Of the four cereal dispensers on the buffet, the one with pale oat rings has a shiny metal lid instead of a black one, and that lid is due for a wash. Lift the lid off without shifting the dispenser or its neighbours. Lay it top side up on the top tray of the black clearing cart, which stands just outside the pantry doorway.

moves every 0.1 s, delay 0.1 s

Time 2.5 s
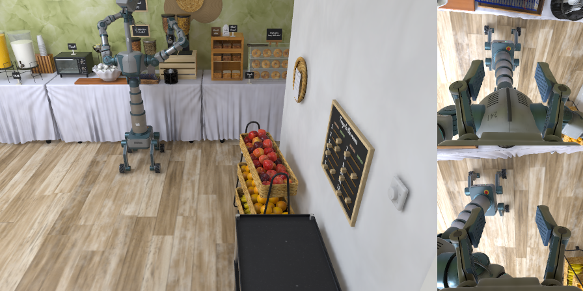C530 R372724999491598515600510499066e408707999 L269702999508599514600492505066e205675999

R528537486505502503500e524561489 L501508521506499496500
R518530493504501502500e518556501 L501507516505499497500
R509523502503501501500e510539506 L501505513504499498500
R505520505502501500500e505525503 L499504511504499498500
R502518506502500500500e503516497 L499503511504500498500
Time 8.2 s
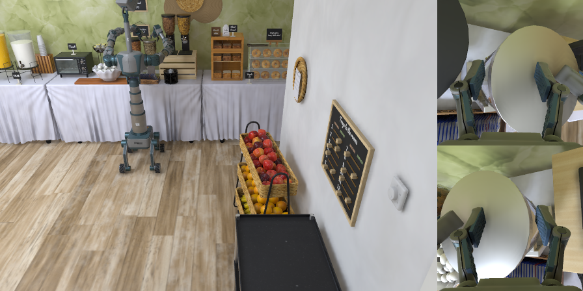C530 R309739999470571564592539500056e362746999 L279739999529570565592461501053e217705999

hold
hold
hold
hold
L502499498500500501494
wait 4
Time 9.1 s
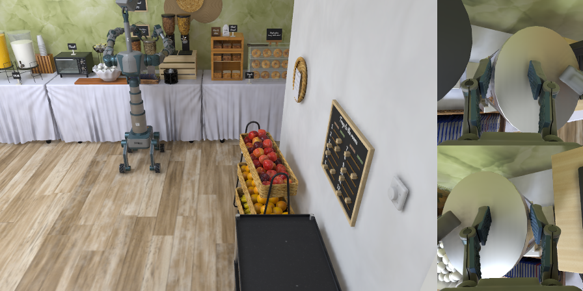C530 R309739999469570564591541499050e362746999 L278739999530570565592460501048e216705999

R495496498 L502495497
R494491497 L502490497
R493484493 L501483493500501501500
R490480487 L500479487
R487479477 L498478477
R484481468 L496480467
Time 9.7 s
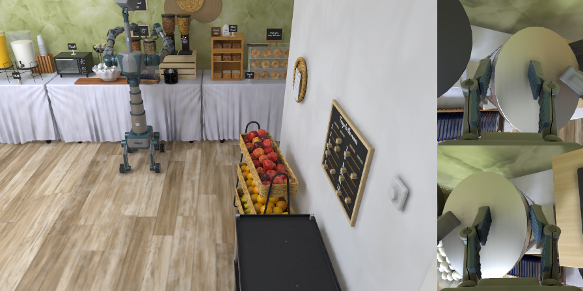C530 R308732999470570564591541499050e362742999 L277733999530570565592460501048e213701999

R481487458e507497497 L493486457e479475476
R479493451 L490492450
R478497448 L490496447
R478499449500497499500 L490499448499501501500
R478501450 L489501449e472491476
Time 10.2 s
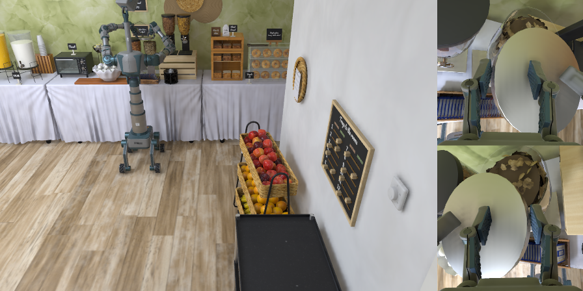C530 R301728999470570565592540499050e368743999 L270728999529569566591459502048e197687999

R478503451 L490503449e468501483
R479511452e501502500 L490511451e467507489
R480520456499497499500e508499496 L492520455499502501500e470511493
R482531463e510506496 L494531462e475516501
R486540471499497499500 L498539471500502502500e483515506
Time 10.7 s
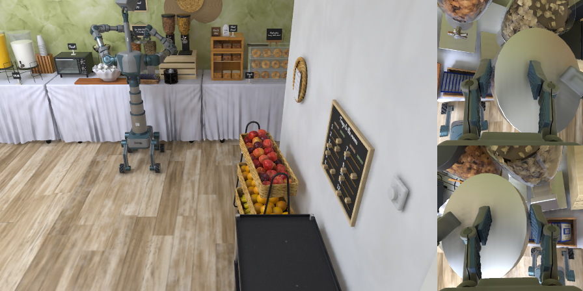C530 R293734999470570565592540500049e372745999 L262735999529570566591459503048e179690999

R488545479 L501544479e493510508
R490545485 L502545485499502501500e499508510
R491540487 L503540488
R492534488 L504534489
R492526490 L504526491
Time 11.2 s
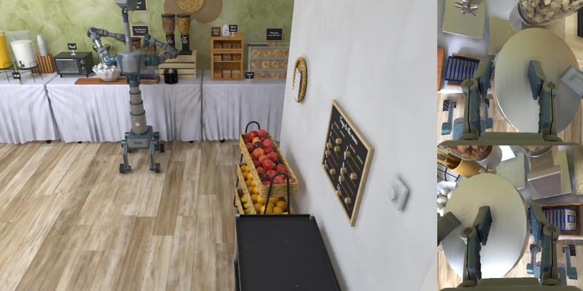C530 R290757999470570564592540500049e376757999 L259757999528570566591460504048e175695999

R492520492 L505519492
R493510494 L506510495
R494503496
hold
L506499498
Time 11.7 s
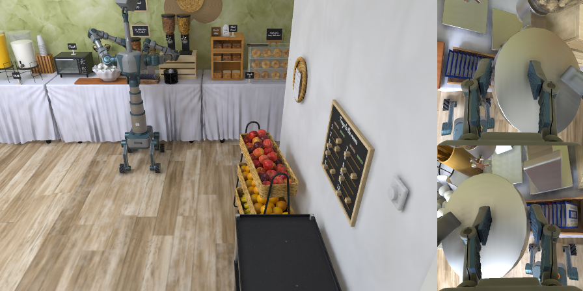C530 R290764999470571564592540500049e377761999 L259764999528570565591460504048e174697999

hold
B497499499
B493496497
B487493494
B482490492
B476488490
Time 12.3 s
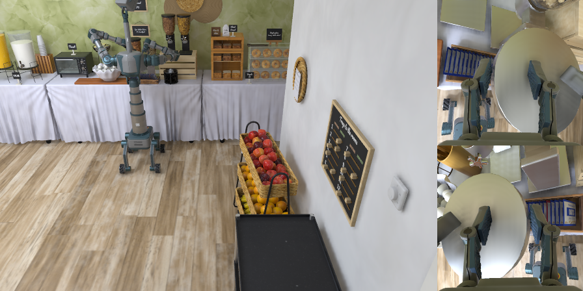C530 R292764999471571564592539499049e379761999 L261765999529570565591459503048e176697999

B471485487
B467483485
B462481483
B457479481
B453476479
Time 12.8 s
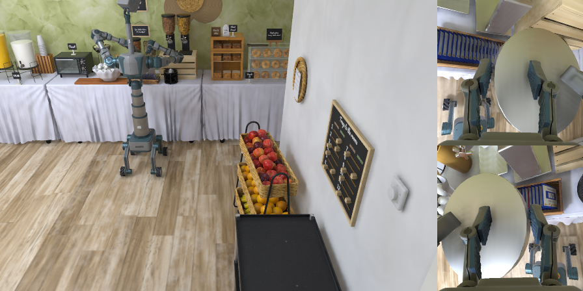C530 R309764999474571566592539493049e396761999 L278765999533570563591460498048e191697999

B450475478
B446473477
B443472475
B441471474
B439470473
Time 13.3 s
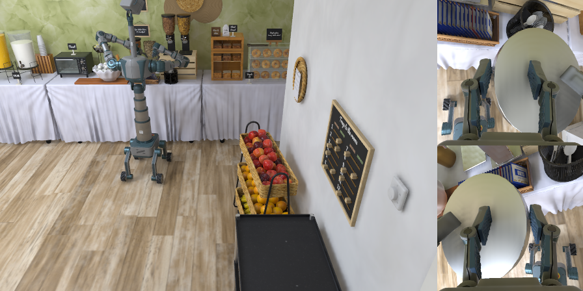C530 R329764999480571568591539486049e411761999 L298765999538570560591460490048e206697999

B436468472
B435468471
B435468471
B435468471
B434467471
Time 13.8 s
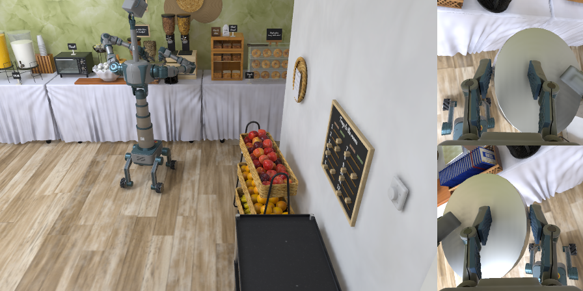C530 R354764999487571570589540477049e429761999 L323764999544570556590460481048e225697999

B435468472
B436469472
R492499500500497499500 B438469472
R491499501 B440470473
B441471475
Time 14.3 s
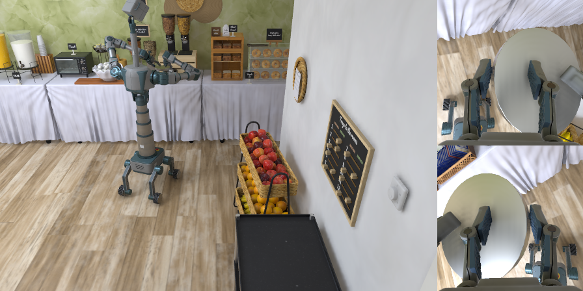C530 R375764999495571571585540466049e444761999 L346764999550570551587460470048e245697999

B444472476
B448474477
B451476478
B454477480
B460480482
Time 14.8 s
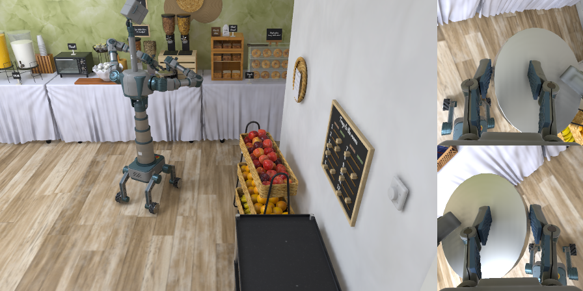C530 R387764999501571571582540459049e449761969 L359764999554570546584460463048e255697999

B464482484
B468484486
B473486488
B479489490
B484492493
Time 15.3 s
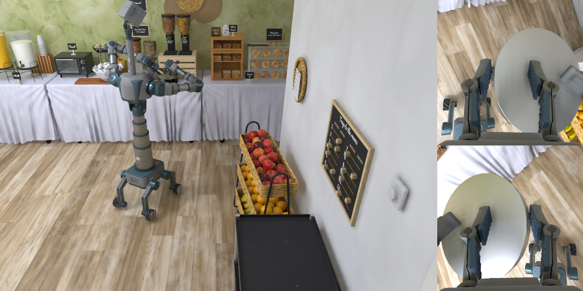C530 R393764999505570571580540455049e451761944 L365764999557570543582460458048e260697999

B489494495
B494497497
B498498499
B497495498
B494490496
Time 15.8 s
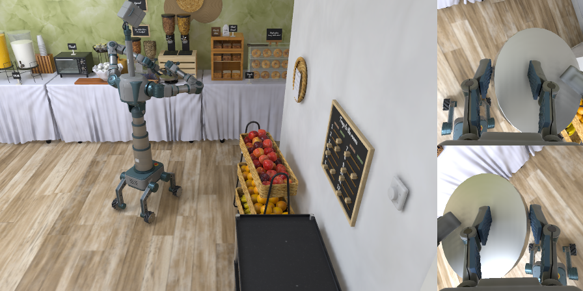C530 R394764999506571571579540454049e451761939 L367764999557570542581460457048e261697999

B491485493
B488479490
B484474488
B481470487
B478466484
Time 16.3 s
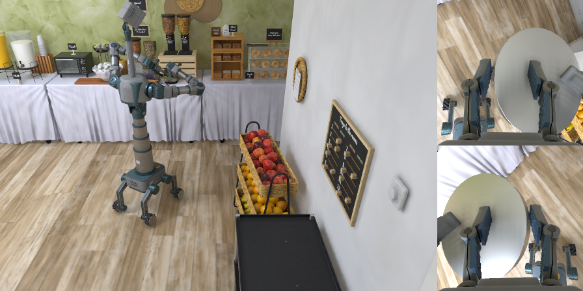C530 R403764999509571570578539451049e459761920 L376765999559570540579459454048e274697999

B476462482
B473458480
B470455479
B468452477
B467449476
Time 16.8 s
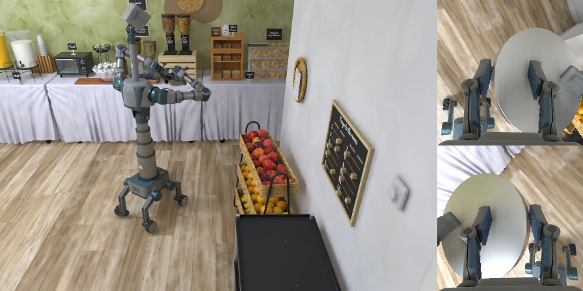C530 R421764970514571569574539445049e472761885 L396765988562570536576460449048e293697984

B465445474
B463443473
B462442473
B461440472
B461440471
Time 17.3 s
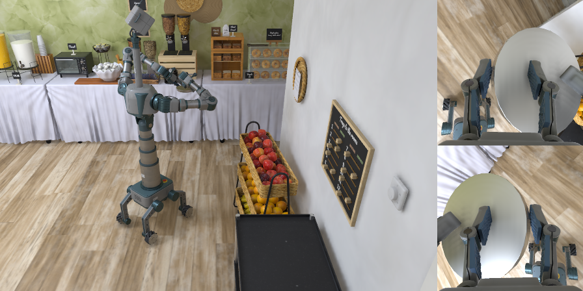C530 R440764932520571568568539439049e482761847 L417765952564570530571460442048e312697960

B460440471
B460439471
B460439472
B461440472
B461441472
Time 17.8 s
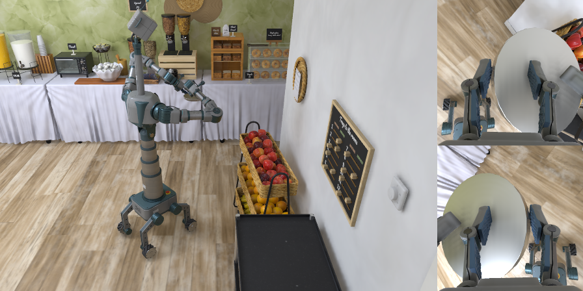C530 R459764883527571565561540432049e491761794 L438764906567570523564460435048e334697926

B462442473
L502498494501502500500 B464444474
B466447475
B467450476
B468452477
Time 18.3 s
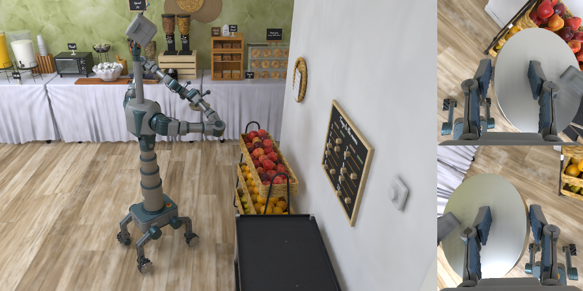C530 R472764831534570562553540425049e494761736 L454764856569570515556460428048e353697885

B471455479
B474459481
B477464483
B479468485
B482472487
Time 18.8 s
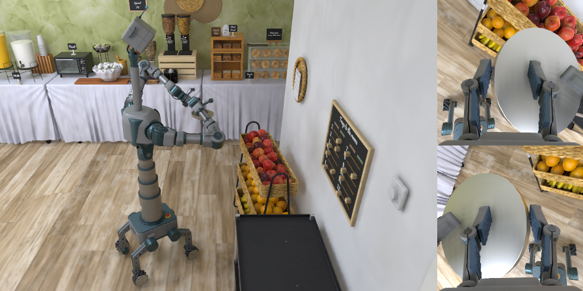C530 R478764796539570560548540422049e492761702 L461764822570570510551460424048e362697861

B485477489
B489482491
B492487493
B495492496
B498496499
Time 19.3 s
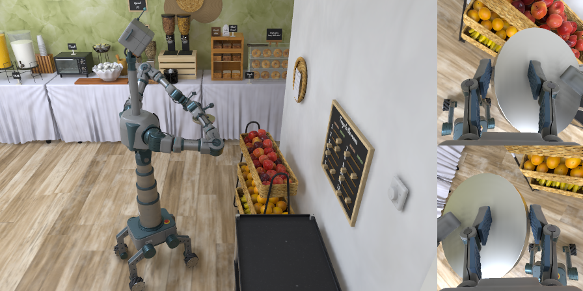C530 R479764780541570558545540420049e491761688 L463764807571570508548460422048e366697850

B500496499
B500492497
B500486494
B499479492
B499473490
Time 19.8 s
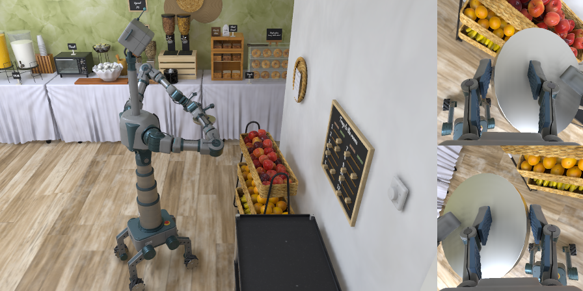C530 R481764777542571557544539419049e493761680 L465765804571570506547459422048e371697844

B499467487
B499462485
B498458484
B498453481
B498449479
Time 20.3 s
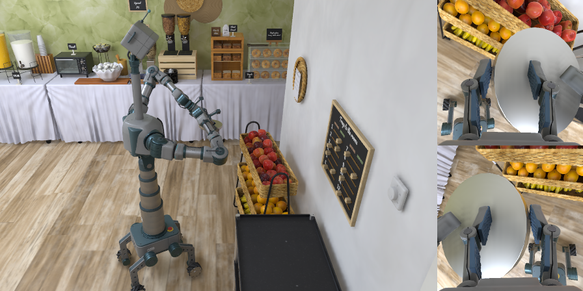C530 R492764754544571555540539417049e498761659 L478764782571570503543460419048e384696829

B498445478
B497440476
B497436474
B497434474
B497431473
